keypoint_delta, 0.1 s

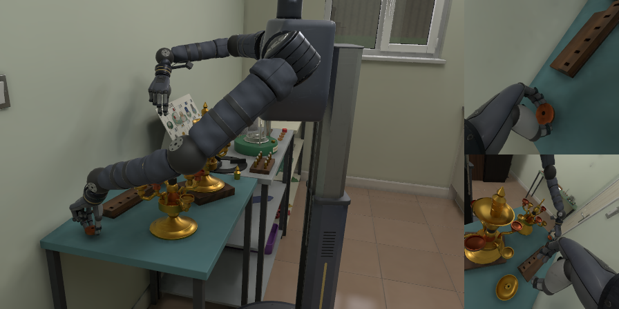R -255 345 1488, 0 100 0, -4 0 -100, 37, tips 15 21 124, 24 73 125, 6 73 125, -10 40 66, -21 39 60. L -419 626 1067, 0 100 -1, 74 0 -67, 39, tips 15 -19 124, 24 -73 125, 6 -73 125, -10 -41 58, -21 -41 53. Base. Camera 656, 1 33 94, 100 -3 0

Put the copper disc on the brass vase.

R501500500499499495499499504t501500500i500500500m500500500l500500500 L510465504488500510511500491t501481496i499510498m500509498r499499499l500499498 B500500500
